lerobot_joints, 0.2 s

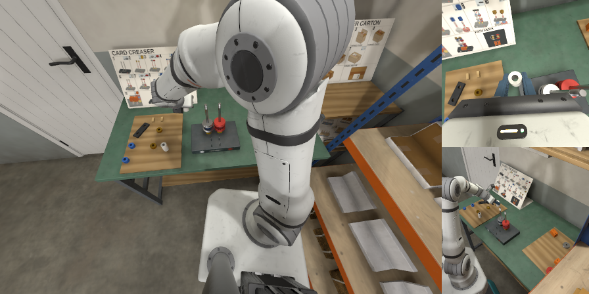R joints -52 16 115 -58 35 -87, 482 363 188, 64 4 -77, 6 -100 1, 26. Torso joints 449. Base. Camera -8 156 646, 53 5 -85, 9 -100 0
{"j1.pos": -51.8, "j2.pos": 16.1, "j3.pos": 114.8, "j4.pos": -58.0, "j5.pos": 34.6, "j6.pos": -86.7, "grip.pos": 24, "t1.pos": 449.4, "forward.pos": 0.0, "left.pos": 0.0, "turn_left.pos": 0.0}

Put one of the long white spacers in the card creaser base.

{"j1.pos": -49.4, "j2.pos": 9.3, "j3.pos": 116.7, "j4.pos": -52.1, "j5.pos": 36.1, "j6.pos": -95.7, "grip.pos": 0, "t1.pos": 449.3, "forward.pos": -0.1, "left.pos": 0.0, "turn_left.pos": 0.0}
